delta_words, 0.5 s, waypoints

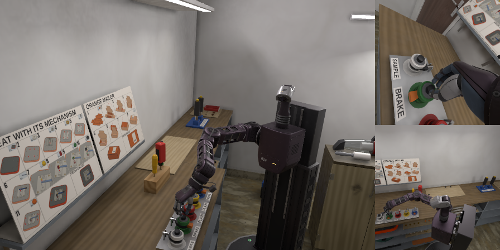R 15 721 1017, 0 100 0, -91 0 -42, 14, tips 13 26 105, 20 53 106, 5 53 106, -8 33 55, -18 32 50. Base. Camera 817, 1 32 95, 100 -4 0

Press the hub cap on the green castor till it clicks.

R up 1 away 1 tipaway 0 close 14t500510499i500489499m500490499r500500500l500500500 B500500500
